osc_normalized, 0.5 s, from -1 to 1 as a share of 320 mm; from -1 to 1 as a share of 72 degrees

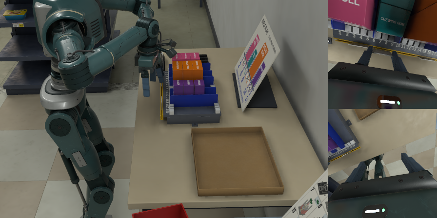R 316 -327 1102, 0 0 -100, -26 -97 0, 102. L 384 58 939, 21 -2 -98, -9 -100 0, 54. Base. Camera 261 -1657 1797, 6 86 -51, 100 -9 -3

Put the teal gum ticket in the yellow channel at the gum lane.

[0.000, 0.000, 0.000, 0.000, 0.000, 0.000, -0.85, 0.000, 0.000, -0.052, 0.005, 0.005, 0.004, 0.08, 0.000, 0.000, 0.000]
